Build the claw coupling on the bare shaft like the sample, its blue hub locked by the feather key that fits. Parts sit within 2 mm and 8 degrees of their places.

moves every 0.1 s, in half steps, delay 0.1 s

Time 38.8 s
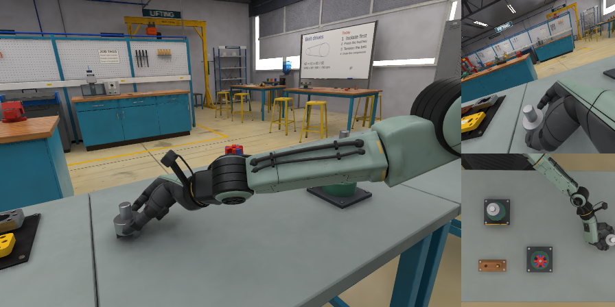C518 R442575371420557483479500598035t519519649i519593650m508552590r487548580e577518336

Rt500499500i500495500
Rt500499500i500499500
Rt501512498i502488498m500500498r500500498
Rt502527495i503475495m500499496r500500496
Rt503536491i505466490
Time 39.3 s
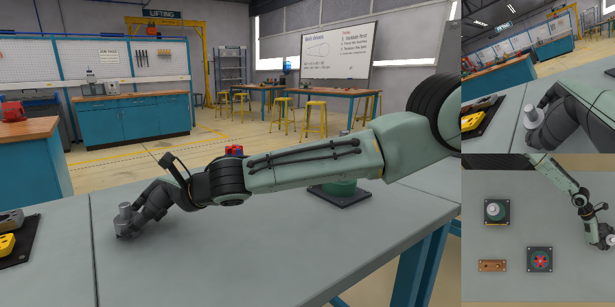C518 R442575371420558483479500598032t519520648i520590650m508552589r487548579e575516336

R502496501m500500496r500500496
R509482505t503536491i505465490m500500496r500500497
R518468508500498500500t503536490m500500496r500500497
R533462510500494500500t504536490m500500496r500501497
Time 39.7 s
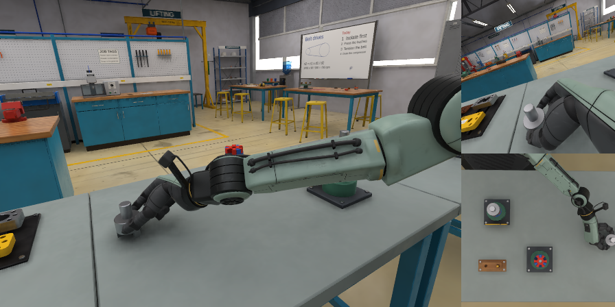C518 R443574372420558483480500598029t519522648i519588650m508552584r487548574e577518336

R543462513499492502500
R548462516499492502500m500500496r500501497
R555460520502490501500
R564458525502486501500m500501497r500501497
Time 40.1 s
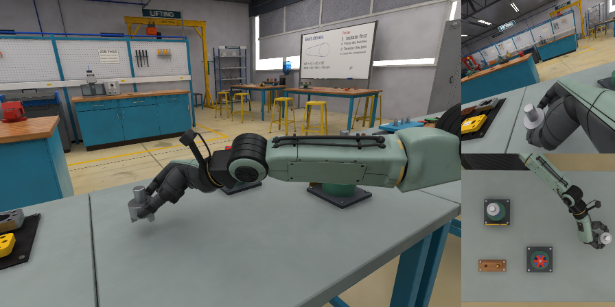C518 R452566374421558479475500597029t519522648i519589650m508552579r487550571e590527337

R570456535499484502500
R574454547499482502500
R574456559499480502500i506465489m500501499r500501499
R570458566499478502500
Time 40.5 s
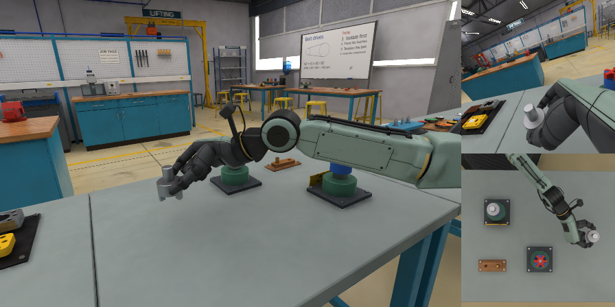C518 R467557381424558471464500593029t519522648i519589650m508553576r487550568e604534339

R567460571500478500500
R565462575500480500500
R563466578500480500500
R561470582500480500500
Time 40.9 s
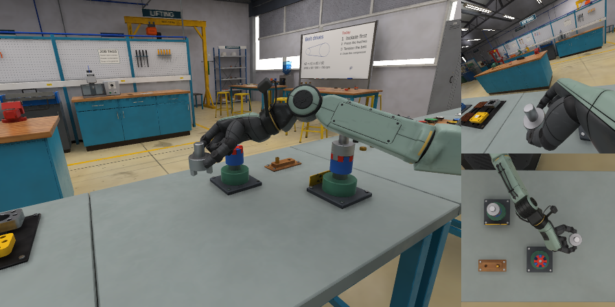C518 R483548396429558459449500586030t519522648i520589650m508554576r487551567e610536347

R555474589500480500500
R547480594498482499500
R536486590498486499500
R526494582500488500500
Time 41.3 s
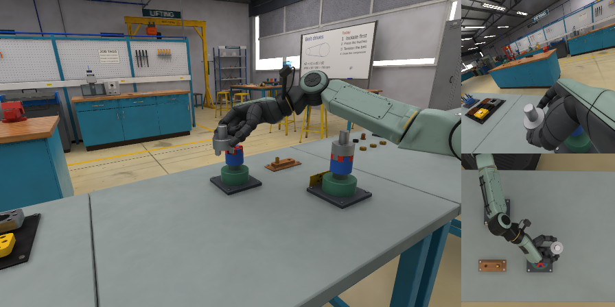C518 R495542414436558449437500578030t519522648i520589650m508554576r487551567e610531360

R519500571500490500500
R513504558500492500500
R509508540
R505510524
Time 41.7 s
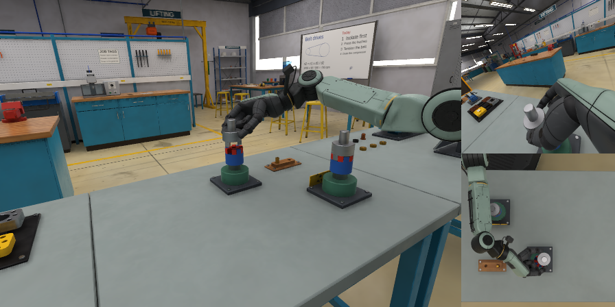C518 R500542430441557443430500572030t518522648i520589650m508554576r487551567e608523374

R504508509501500498500
hold
Rt505536490
hold
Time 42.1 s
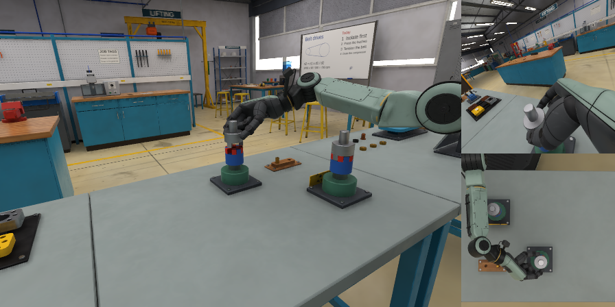C518 R501544433442558443430500571030t518522648i520589650m508554576r487551567e607521376

hold
R502502501499502502500
R502504501497506501500
R502506501496506500500
R503506499
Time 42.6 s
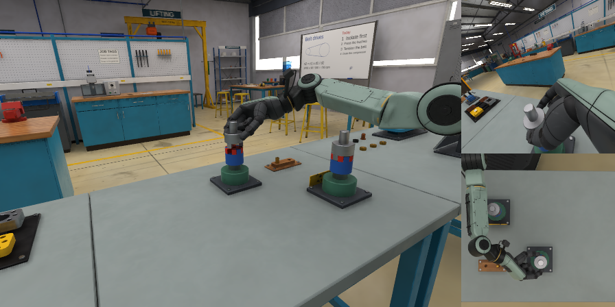C518 R501545433441557443431500572030t519522648i520589650m508554576r487551567e608522375

R503510499
R500510500
R500510500
R500508500
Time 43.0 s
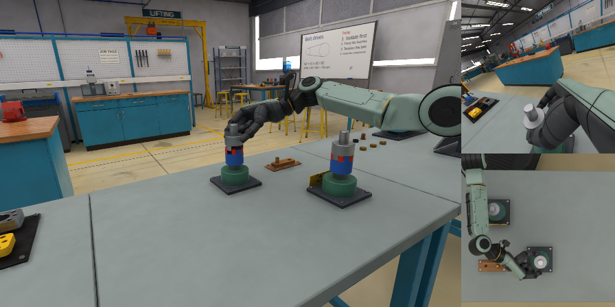C518 R501547433440556444432501574030t519522649i520589650m508554576r487551567e608523375

R500508500
R500508500
R502506501
Rt506536490
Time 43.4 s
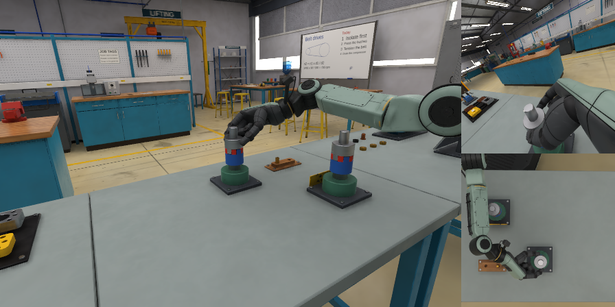C518 R501549433440556444432501574030t519522649i520589650m508554576r487551567e608522375

hold
hold
R500500500t503526494i503475494
Rt501508499i501493499
R500498500t499500500i500501500
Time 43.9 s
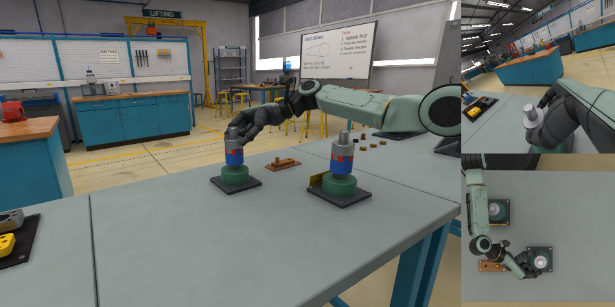C518 R501549433440556444432501574030t520522649i520589650m508554576r487551567e608522375

Rt500499500
hold
R502496501t500499500i500501500
R506484506t500497500i500503500
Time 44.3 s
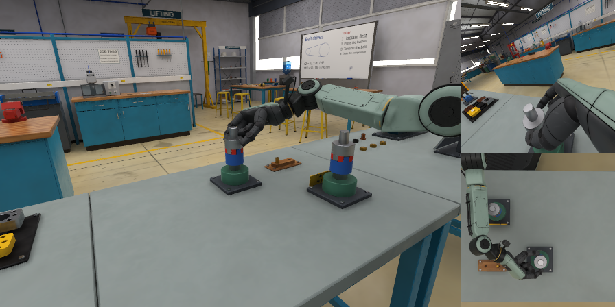C518 R501549433440556444432501574034t520520649i520591650m508554576r487551567e608523375

R514472512t501493500i500508500m500499505r500498504
R524464523t500492500i499510500m500499507r500497507
R533458531t500492500i500509500m500501508r500497508
R536456534i500504500m500500507r500499507
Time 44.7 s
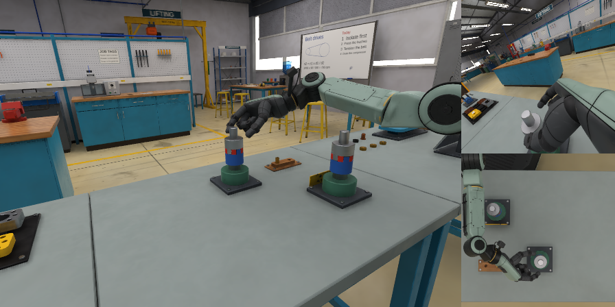C518 R505542437439556444433501574045t520512649i520600650m508553581r487549573e609522376

R536458534t500498500m500499506r500500505
R533464531m500499504
R529468526
R523474520m500500501r500500501
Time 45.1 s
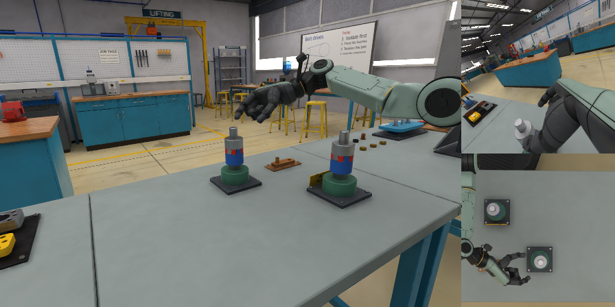C518 R513534444439556444433501574049t520509649i520602650m508552588r487548579e611520381

R515484513
R507492508m500500501
hold
R500500500
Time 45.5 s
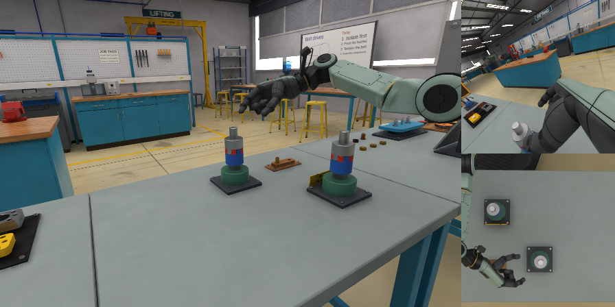C518 R516531447440556444432501574049t520509649i520602650m508552589r487548580e613518384

hold
hold
hold
hold
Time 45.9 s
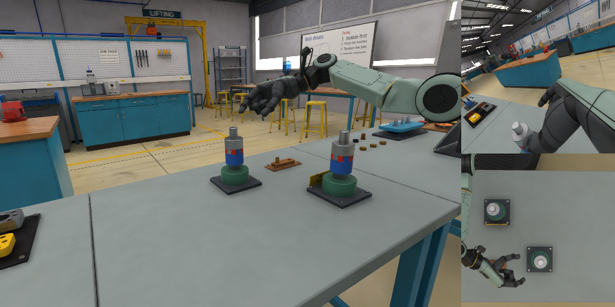C518 R516531447440556444432501574049t520509649i520602650m508552590r487548580e613518384

hold
hold
hold
hold
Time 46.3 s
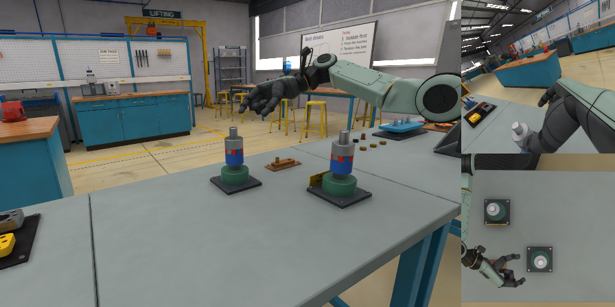C518 R516531447440556444432501574049t520509649i520602650m508552590r487548580e613518384

done
